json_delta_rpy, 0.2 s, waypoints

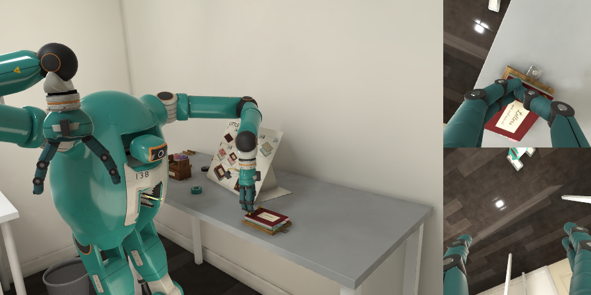R 310 -384 325, 1 0 -100, 68 73 1, 126, tips 0 -75 146, 12 74 147, -12 74 147. L 414 174 53, 1 0 -100, -14 99 0, 0, tips 0 4 142, 12 -2 144, -12 -10 146. Base. Camera 905 -796 539, -50 83 -24, 86 50 -6

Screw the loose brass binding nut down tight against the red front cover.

{"right": {"position": {"x": 0.4, "y": 0.3, "z": 0.2}, "index": {"index_x": 0.0, "index_y": -0.1, "index_z": 0.0}, "middle": {"middle_x": 0.0, "middle_y": -0.1, "middle_z": 0.0}}, "left": {"position": {"x": -0.1, "y": 0.5, "z": -3.0}, "rotation": {"roll": 0.0, "pitch": 0.5, "yaw": -12.8}, "thumb": {"thumb_x": 0.0, "thumb_y": -11.5, "thumb_z": -6.5}, "index": {"index_x": 0.0, "index_y": 7.0, "index_z": -4.0}, "middle": {"middle_x": 0.0, "middle_y": 12.4, "middle_z": -5.5}}, "base": {"forward": 0.0, "left": -0.1, "turn_left": 0.0}}
